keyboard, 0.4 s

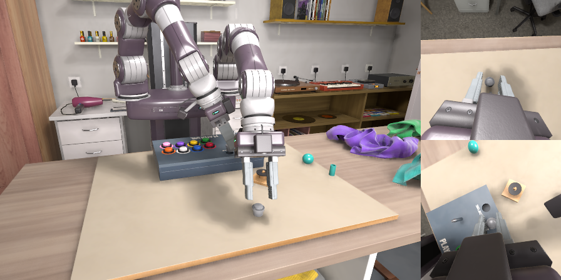R 61 261 700, 46 89 2, 4 1 -100, 24. L 102 287 470, 2 89 -45, -100 0 -5, 37. Base. Camera 353, 0 34 94, 100 0 0

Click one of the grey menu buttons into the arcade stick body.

R> a1 f1 x24
